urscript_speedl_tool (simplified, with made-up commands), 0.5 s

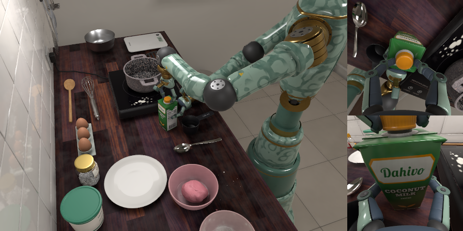R -19 707 781, -81 23 -53, -55 0 84, 48, tips 0 -31 96, 0 28 97. L -21 639 780, 0 100 0, -75 0 66, 25, tips 0 18 95, 0 -18 96. Camera 773, 0 68 73, 100 0 0

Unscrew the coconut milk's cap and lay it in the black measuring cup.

right: speedl(in_tool([0.000, 0.000, 0.000, 0.00, 0.00, 0.00]), a=5)
right: rq_move(152)
right: set_thumb([0.000, 0.000, 0.000])
right: set_index([0.000, 0.000, 0.000])
left: speedl(in_tool([0.001, 0.000, 0.000, 0.00, 0.00, 0.00]), a=5)
left: rq_move(238)
left: set_thumb([0.000, -0.056, -0.037])
left: set_index([0.000, 0.070, -0.060])
